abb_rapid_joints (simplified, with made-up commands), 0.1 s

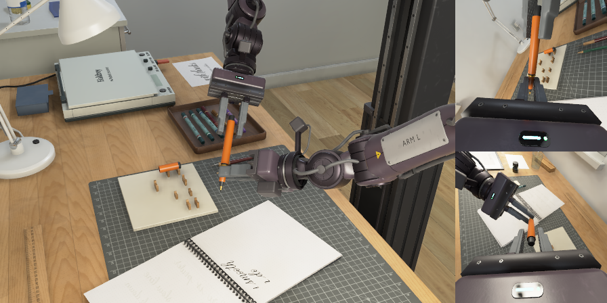R joints 24 61 -100 116 17 -10 -166, 268 -58 925, 39 69 -61, 92 -31 23, 27. L joints 3 39 -89 88 40 10 -20, 298 14 871, 67 -67 -32, -63 -28 -72, 10. Torso joints 921. Base. Camera 562 778 1432, -28 -80 -53, -95 33 0
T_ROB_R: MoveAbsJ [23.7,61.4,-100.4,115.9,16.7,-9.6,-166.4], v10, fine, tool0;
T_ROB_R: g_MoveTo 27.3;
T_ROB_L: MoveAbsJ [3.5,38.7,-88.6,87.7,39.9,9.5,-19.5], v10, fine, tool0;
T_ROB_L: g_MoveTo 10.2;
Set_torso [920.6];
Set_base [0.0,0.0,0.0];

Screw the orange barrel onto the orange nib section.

T_ROB_R: g_MoveTo 22.3;
T_ROB_L: g_MoveTo 0.4;
